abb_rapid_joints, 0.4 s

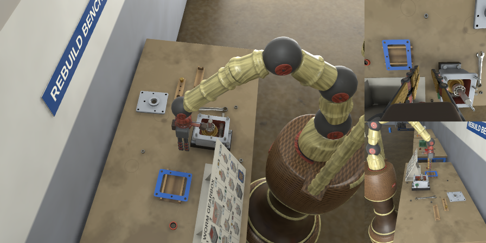R joints -28 15 34 91 -1 41 5, 522 265 177, 0 -1 -100, 41 -91 1, 35. Torso joints 328. Base. Camera 112 830 1465, 32 -43 -85, -84 -55 -4
MoveAbsJ [-28.5,14.7,33.8,90.6,-0.6,40.9,4.8], vmax, fine, tool0;
g_MoveTo 35.3;
Set_torso [328.1];
Set_base [0.0,0.0,0.0];

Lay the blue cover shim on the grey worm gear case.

MoveAbsJ [-35.3,25.4,34.8,82.7,-0.7,36.6,13.0], vmax, fine, tool0;
